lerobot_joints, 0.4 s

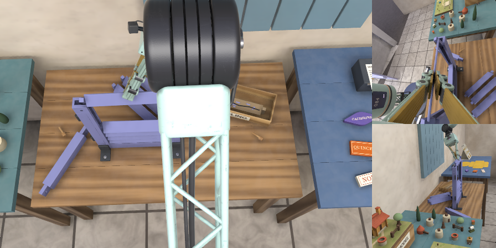R joints 10 41 95 30 73 82, 732 44 451, -30 54 -78, 87 -17 -46, 5. Torso joints 209. Camera 215 -14 1428, 36 -8 -93, -22 -98 0
{"j1.pos": 9.9, "j2.pos": 40.5, "j3.pos": 95.4, "j4.pos": 30.5, "j5.pos": 73.1, "j6.pos": 81.5, "grip.pos": 3, "t1.pos": 209.2}

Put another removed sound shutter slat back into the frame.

{"j1.pos": 10.6, "j2.pos": 44.4, "j3.pos": 91.5, "j4.pos": 30.6, "j5.pos": 79.5, "j6.pos": 83.8, "grip.pos": 0, "t1.pos": 209.1}
